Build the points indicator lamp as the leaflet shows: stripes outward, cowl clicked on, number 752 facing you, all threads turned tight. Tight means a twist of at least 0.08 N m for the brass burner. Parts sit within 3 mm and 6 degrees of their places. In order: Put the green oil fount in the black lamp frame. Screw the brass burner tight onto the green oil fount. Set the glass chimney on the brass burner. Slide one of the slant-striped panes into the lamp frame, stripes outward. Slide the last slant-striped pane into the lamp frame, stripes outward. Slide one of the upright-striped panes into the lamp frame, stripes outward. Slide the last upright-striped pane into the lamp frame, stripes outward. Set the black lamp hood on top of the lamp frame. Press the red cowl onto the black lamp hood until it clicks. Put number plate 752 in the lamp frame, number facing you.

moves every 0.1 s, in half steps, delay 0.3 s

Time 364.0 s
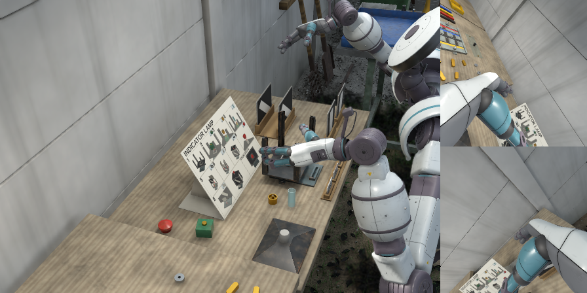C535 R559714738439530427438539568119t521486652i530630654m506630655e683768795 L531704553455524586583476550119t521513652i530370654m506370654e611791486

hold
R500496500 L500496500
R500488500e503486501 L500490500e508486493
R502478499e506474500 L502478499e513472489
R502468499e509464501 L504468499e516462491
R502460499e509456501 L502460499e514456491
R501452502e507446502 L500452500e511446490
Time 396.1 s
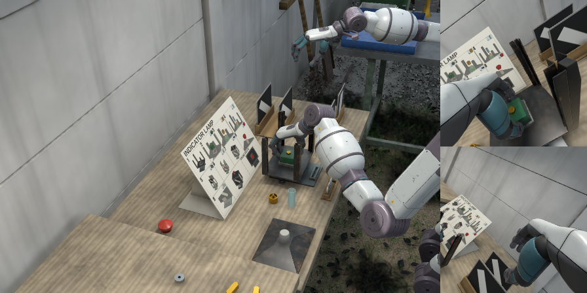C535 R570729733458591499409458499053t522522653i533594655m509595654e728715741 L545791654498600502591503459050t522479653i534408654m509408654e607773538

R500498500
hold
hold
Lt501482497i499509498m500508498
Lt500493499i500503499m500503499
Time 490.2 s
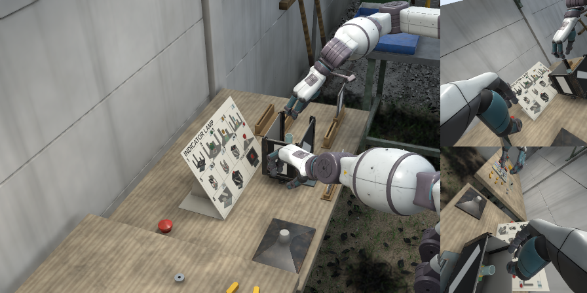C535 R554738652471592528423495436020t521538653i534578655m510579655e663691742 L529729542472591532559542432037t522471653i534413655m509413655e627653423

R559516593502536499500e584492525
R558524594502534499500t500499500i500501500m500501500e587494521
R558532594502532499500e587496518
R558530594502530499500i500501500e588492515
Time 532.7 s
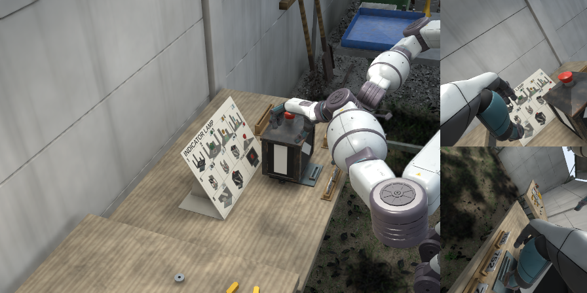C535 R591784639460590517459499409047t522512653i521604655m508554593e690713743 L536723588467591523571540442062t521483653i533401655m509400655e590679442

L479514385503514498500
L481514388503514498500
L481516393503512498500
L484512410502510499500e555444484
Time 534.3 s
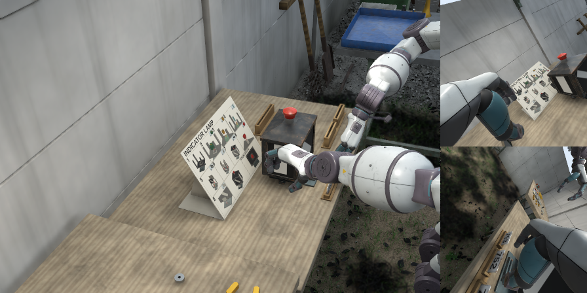C535 R591789639460590517459499409047t521511653i521604655m508554593e690716741 L529728541472591531559542431062t521483653i533401655m509400655e626650424

R500520500
R500518500
R498520501
R498520501
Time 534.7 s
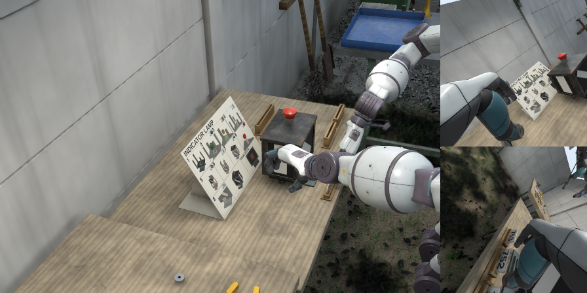C535 R591795638460590517459499409047t521511653i521604655m508554593e690719740 L529728541472591531559542431062t521483653i533401655m509400655e626650424

R500512500
hold
hold
Rt500503500i500498500
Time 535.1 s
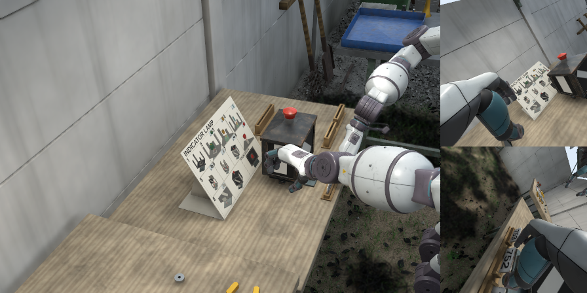C535 R591799639460590517459499409047t521511653i521604655m508554593e691720739 L529728541473591531559542431062t521483653i533401655m509400655e626650424

Rt500506500i500495500
Rt500506500
Rt500505500i500495500
Rt500501500i500498500
Rt500505500i501495500m500500498
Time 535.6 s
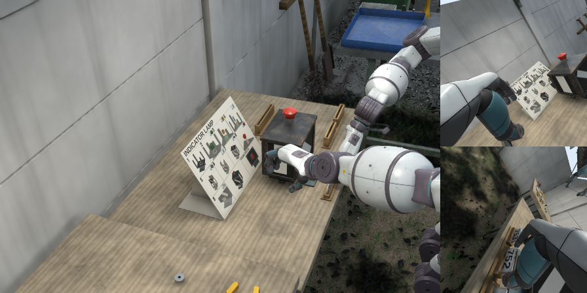C535 R591799638460590517459499409043t522514653i521601655m508554593e691720739 L529728541473591531559542431062t521483653i533401655m509400655e626650424

Rt500508499i501492499m500499496
hold
Rt501509499i501491499m500500496
Ri501492500m501500496
Rm501500496
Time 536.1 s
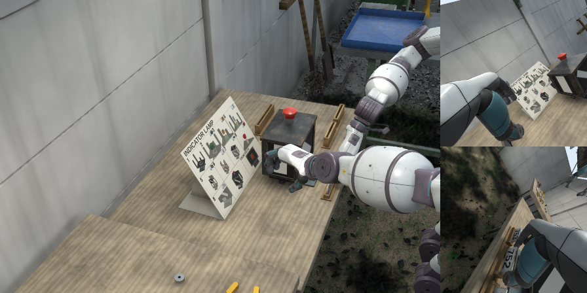C535 R591799638460590517459499409041t521516653i521599654m508554590e691720739 L529728541473591531559542431062t521483653i533401655m509400655e626650424

Rm500500496
hold
R500498500m500500496
R500480500
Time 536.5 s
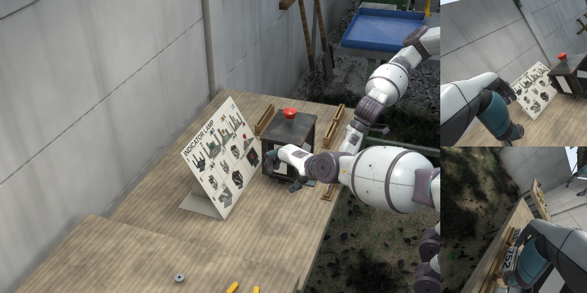C535 R591799638460590517459499409040t522516653i521600655m509554585e691720739 L529728541473591531559542431062t521483653i533401655m509400655e626650424

R494462501m500501497
R467454508
R437460516
R414468520501500502500m500501498e438472502
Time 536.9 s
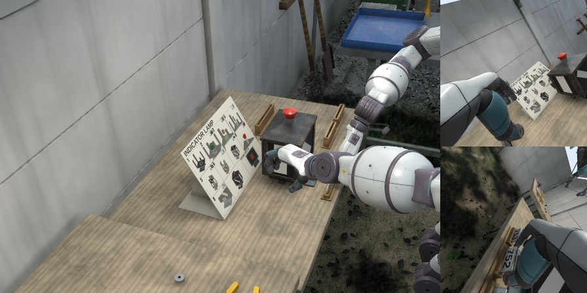C535 R591797638460590517459499409040t522516653i521600655m509554581e690719740 L529728541473591531559542431062t521483653i533401655m509400655e626650424

R412480520
R438506513
R472526507
R497526502
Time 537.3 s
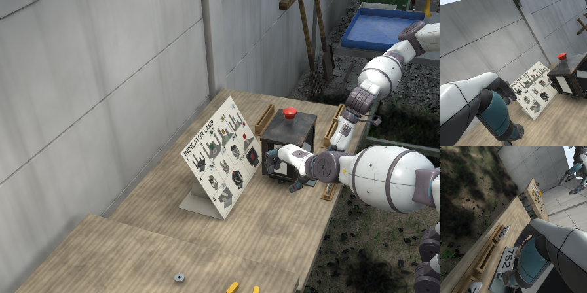C535 R578789642459590518459499409041t522516653i522600655m509555579e679714740 L529728541473591531559542431062t521483653i533401655m509400655e626650424

R501510502
R500500500498500501500
hold
hold
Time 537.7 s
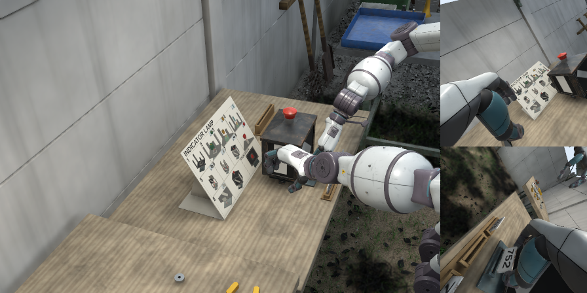C535 R572793643459590518459499409041t522516653i522600655m509556578e677715739 L529728541473591531559542431062t521483653i533401655m509400655e626650424

hold
R500504500
R500508500
R498512501498502501500
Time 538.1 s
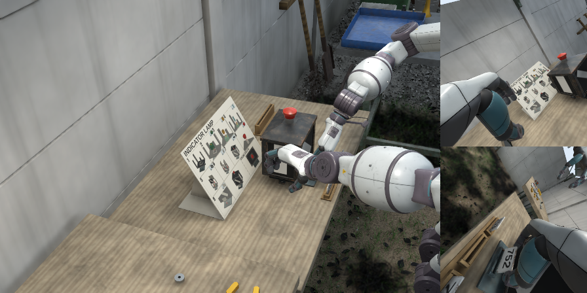C535 R572793643459590517459498409041t522516653i522600655m509556578e677715739 L529729541473591531559542431062t521483653i533401655m509400655e626650424

R498512501
R501512502
R500510500
R500512500500502500500
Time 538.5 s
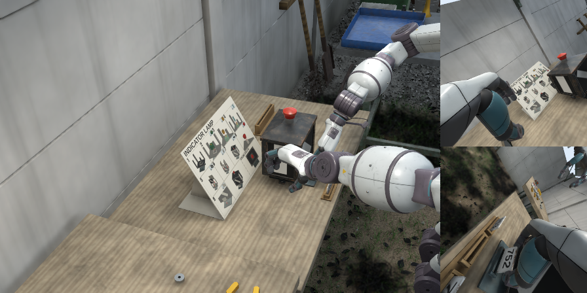C535 R571795643459590517458498409041t522516653i522600655m509556578e678717738 L529728541473591531559542431062t521483653i533401655m509400655e626650424

R500512500500504500500
R500512500500506500500
R500510500500508500500
hold
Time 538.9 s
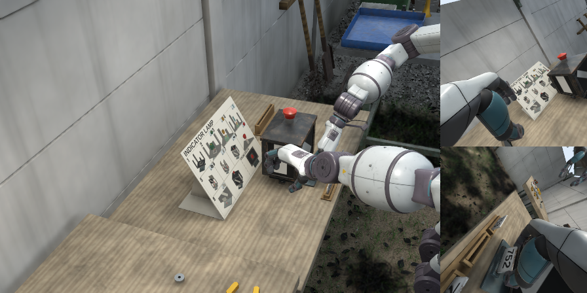C535 R571797643459590517457498410041t522516653i522600655m509556578e678718738 L529728541473591531559542431062t521483653i533401655m509400655e626650424

hold
hold
Rt501507500i500493500
Rt500502500i500497500
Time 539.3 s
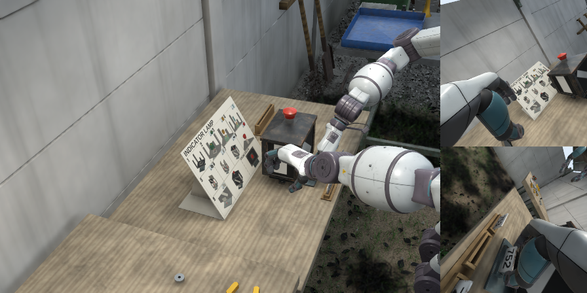C535 R571799643460590519454498411041t521516653i522600655m509556578e679720737 L529728541473591531559542431062t521483653i533401655m509400655e626650424

Rt500499500i500501500
hold
Rt500499500i500501500
Rt500499500i500501500
Rt500497500i500503500
Rt500494500i500506500m500499504
Rt500491500i500509500m500498508
Rt501493500m500499511
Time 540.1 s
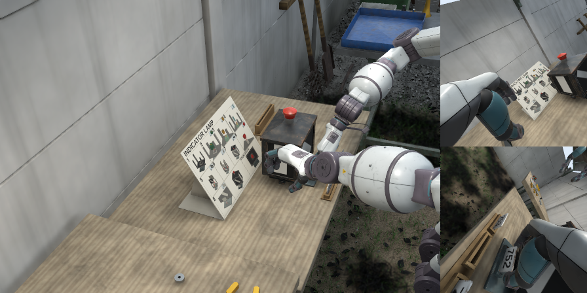C535 R571799643460590519454498411045t521514653i521602655m509556578e679721737 L529728541473591531559542431062t521483653i533401655m509400655e626650424

Ri500503500
Rm500501506
R499498498t500499500i500501500
R503482498t500498500i500502500m500500503
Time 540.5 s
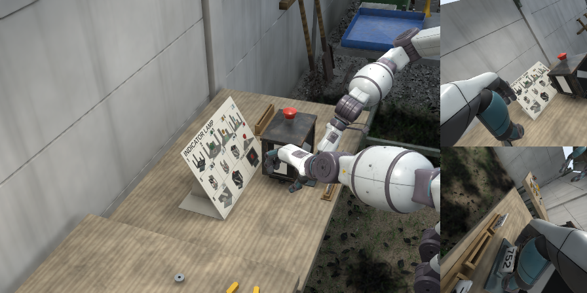C535 R571799643460590519454498411056t521506653i521611655m509554589e679721737 L529728541473591531559542431062t521483653i533401655m509400655e626650424

R510460497t500499500i500501500
R522438510497504499500t500497500i500503500
R537426527495510499500t500499500i500501500
R549430552490518499500t500496500i500504500
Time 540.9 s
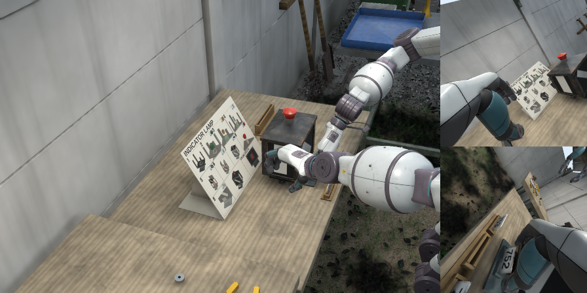C535 R572795643460590519453497412059t521504653i521612655m509554593e680719738 L529728541473591531559542431062t521483653i533401655m509400655e626650424

R558440568488522500500t500498500i500501500
R563450579487526501500t500496500i500504500e610444533
R562450582487526501500t500499500i500501500
R561450580487526501500t500496500i500504500
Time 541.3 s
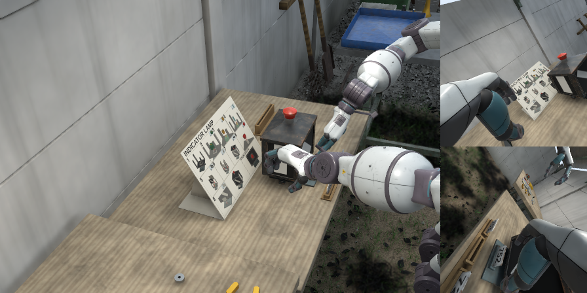C535 R581781652462591517444492417063t521501653i521615655m509554593e694711744 L529729541473591531559542431062t521483653i533401655m509400655e626650424

R560450578487524501500t500499500i500501500
R561450580488524503500t500496500i500503500
R561450580489524504500
R563452579489524504500
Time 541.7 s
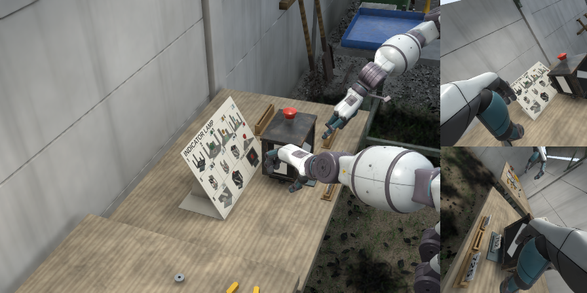C535 R594770668464592515430484430068t521498653i521618655m509554593e718697749 L529728541473591531559542431062t521483653i533401655m509400655e626650424

R559454577489524504500
R548460562490520503500
R536470546492514502500
R520484526497508502500
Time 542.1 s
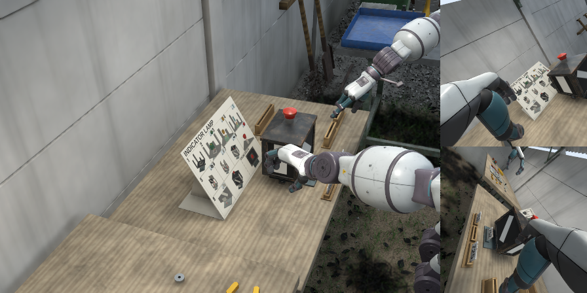C535 R607760684464592513420477445072t521495653i521620655m509554593e740679748 L529728541472591531559542431062t521483653i533401655m509400655e626650424

R506496510498504501500
hold
hold
hold
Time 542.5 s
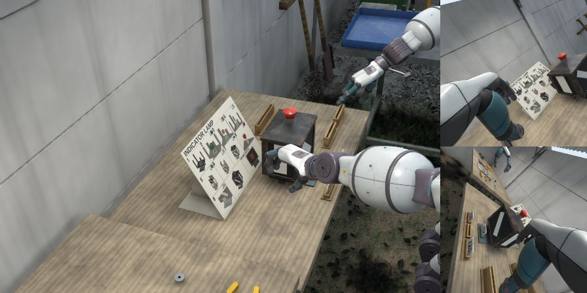C535 R612756691463592513417473451072t521495653i521620655m509554593e748671746 L529728541473591531559542431062t521483653i533401655m509400655e626650424

hold
hold
hold
hold
hold
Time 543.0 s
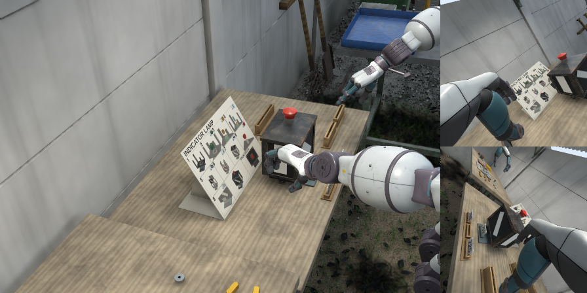C535 R612756691463592513417473451072t521495653i521620655m509554593e748671746 L529728541473591531559542431062t521483653i533401655m509400655e626650424

hold
hold
hold
hold
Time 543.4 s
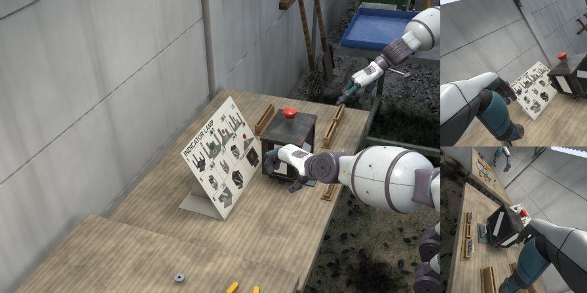C535 R612756691463592513417473451072t521495653i521620655m509554593e748671746 L529728541473591531559542431062t521483653i533401655m509400655e626650424

hold
hold
hold
hold
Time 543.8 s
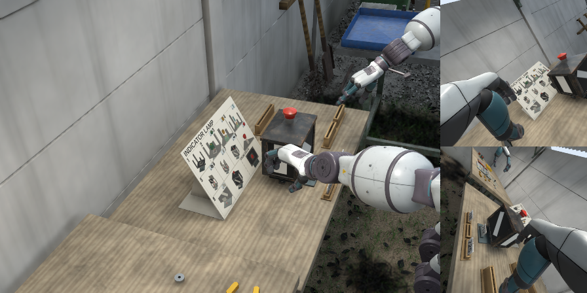C535 R612756691463592513417473451072t521495653i521620655m509554593e748671746 L529728541473591531559542431062t521483653i533401655m509400655e626650424

done
